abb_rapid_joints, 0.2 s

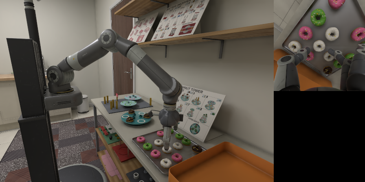R joints 40 55 -15 76 0 60 -118, 497 -500 825, 0 0 -100, 73 68 0, 57, tips 0 -41 176, 30 122 160, 0 39 178, -30 125 157. Torso joints 740. Base. Camera 52 -991 1246, 46 85 -24, 88 -48 0
MoveAbsJ [39.9,55.2,-14.8,75.8,-0.1,59.6,-117.6], vmax, fine, tool0;
g_MoveTo 57.1;
Set_thumb [0.0,-41.3,175.6];
Set_index [30.3,121.7,159.7];
Set_middle [0.0,39.1,178.1];
Set_ring [-30.3,124.8,156.7];
Set_torso [740.4];
Set_base [0.0,0.0,0.0];

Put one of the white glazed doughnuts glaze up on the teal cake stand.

MoveAbsJ [39.8,55.3,-14.7,76.0,0.1,59.1,-117.4], vmax, fine, tool0;
g_MoveTo 57.5;
Set_thumb [0.0,-41.4,175.6];
Set_index [30.3,125.1,156.4];
Set_middle [0.0,39.3,178.1];
Set_ring [-30.3,125.8,156.2];
